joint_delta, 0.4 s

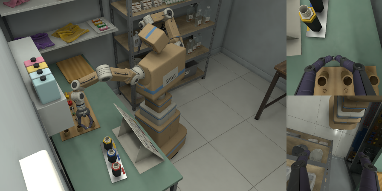R joints 144 18 -97 108 -84 48 90, 314 -146 238, 0 0 -100, 0 100 0, 126, tips 0 -74 146, 0 74 147. L joints 9 130 -55 86 -66 29 -40, 43 726 113, -36 13 -92, 34 94 0, 9, tips 0 12 146, 0 -13 146. Torso joints 348. Base. Camera -976 1237 1400, 50 -53 -68, -73 -68 -1

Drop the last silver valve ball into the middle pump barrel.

R500500500500500499500500i500500500 L610539301469529524430491t500491496i500512495 B500500500
